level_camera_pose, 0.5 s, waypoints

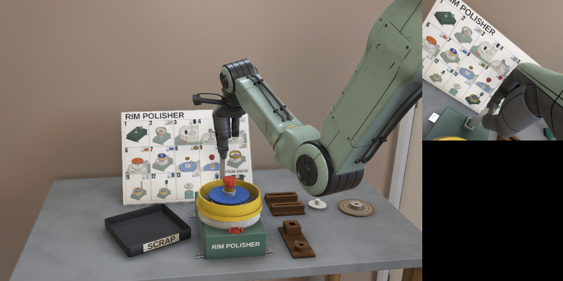R 33 447 1180, 0 100 0, -10 0 100, 4, tips 19 38 149, 22 70 150, 8 54 76, -14 51 67. Base. Camera 643, 0 34 94, 100 -1 0
R508612545500600500490500600004t500500500i500500500m500500500r500500500 B500500500

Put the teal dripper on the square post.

R529614551500600500490500600029t500482500i498520499m500498510r500497511
